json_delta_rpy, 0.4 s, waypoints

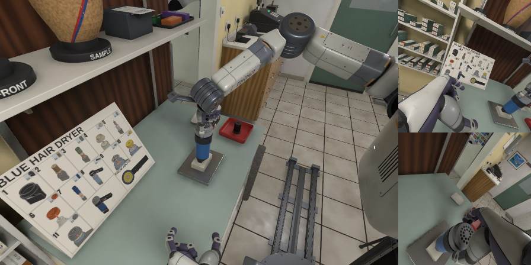R 603 -96 210, 0 -1 -100, 32 -95 0, 73, tips 15 3 124, 24 90 126, 6 90 125, -10 40 66, -21 39 60. L 449 278 233, 30 -81 -50, -94 -35 0, 52, tips 15 -1 124, 15 -92 125, 6 -43 75, -10 -40 66, -22 -39 59. Base. Camera 364 458 688, 32 -70 -64, -90 -44 3

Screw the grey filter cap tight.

{"right": {"position": {"x": -1.2, "y": 0.9, "z": -0.4}, "rotation": {"roll": 0.5, "pitch": 0.1, "yaw": 52.2}, "grip": 0.75, "thumb": {"thumb_x": 0.2, "thumb_y": -0.5, "thumb_z": -0.1}, "index": {"index_x": 0.0, "index_y": -0.1, "index_z": 0.0}, "middle": {"middle_x": 0.0, "middle_y": -0.2, "middle_z": -0.1}, "ring": {"ring_x": -0.1, "ring_y": 0.0, "ring_z": -0.1}, "little": {"little_x": 0.2, "little_y": -0.1, "little_z": 0.1}}, "left": {"position": {"x": 0.0, "y": -0.2, "z": 0.0}, "thumb": {"thumb_x": -0.1, "thumb_y": 0.0, "thumb_z": 0.0}, "middle": {"middle_x": -0.8, "middle_y": 0.0, "middle_z": -0.7}, "ring": {"ring_x": 0.0, "ring_y": -0.8, "ring_z": -0.7}, "little": {"little_x": 0.2, "little_y": 0.0, "little_z": 0.0}}, "base": {"forward": 0.0, "left": -0.2, "turn_left": 0.0}}
